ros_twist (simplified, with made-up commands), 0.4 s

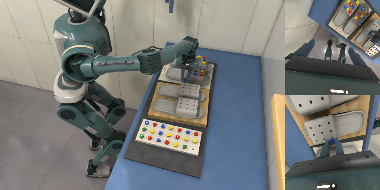R 537 -136 124, -1 -1 -100, -95 33 0, 18. L 485 168 383, 0 0 -100, 0 -100 0, 110. Base. Camera 242 -1096 971, 5 71 -70, 100 -9 -1

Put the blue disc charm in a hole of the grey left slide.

right_twist: {linear: {x: 0.002, y: 0.004, z: -0.019}, angular: {x: 0.00, y: 0.00, z: 0.00}}
right_gripper: {position: 0.013}
left_twist: {linear: {x: 0.000, y: 0.000, z: 0.000}, angular: {x: 0.00, y: 0.00, z: 0.00}}
left_gripper: {position: 0.110}
cmd_vel: {linear: {x: 0.000, y: 0.000}, angular: {z: 0.000}}
